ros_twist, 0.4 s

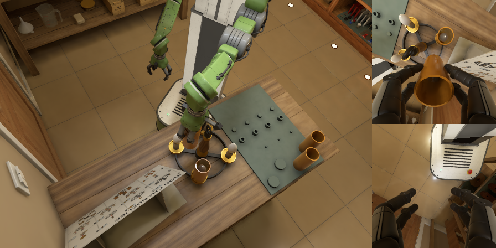R 173 -185 702, 0 0 -100, -8 100 0, 70, tips 18 -43 147, 18 43 147, -18 43 147, -18 -43 147. L 623 206 1133, 0 1 -100, 100 -9 0, 39, tips 19 27 146, 18 -28 146, -18 -28 146, -18 27 146. Base. Camera 1071 334 2029, -45 -16 -88, -46 88 8

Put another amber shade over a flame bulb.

right_twist: {linear: {x: 0.000, y: -0.001, z: 0.000}, angular: {x: 0.00, y: 0.00, z: 0.00}}
right_gripper: {position: 0.070}
right_thumb: {thumb_x: 0.000, thumb_y: 0.000, thumb_z: 0.000}
right_index: {index_x: 0.000, index_y: 0.000, index_z: 0.000}
right_middle: {middle_x: 0.000, middle_y: 0.000, middle_z: 0.000}
right_ring: {ring_x: 0.000, ring_y: 0.000, ring_z: 0.000}
left_twist: {linear: {x: -0.047, y: -0.134, z: -0.079}, angular: {x: 0.00, y: 0.00, z: 0.00}}
left_gripper: {position: 0.025}
left_thumb: {thumb_x: 0.000, thumb_y: 0.000, thumb_z: 0.000}
left_index: {index_x: 0.000, index_y: 0.000, index_z: 0.000}
left_middle: {middle_x: 0.000, middle_y: 0.000, middle_z: 0.000}
left_ring: {ring_x: 0.000, ring_y: 0.000, ring_z: 0.000}
cmd_vel: {linear: {x: 0.000, y: 0.000}, angular: {z: 0.000}}
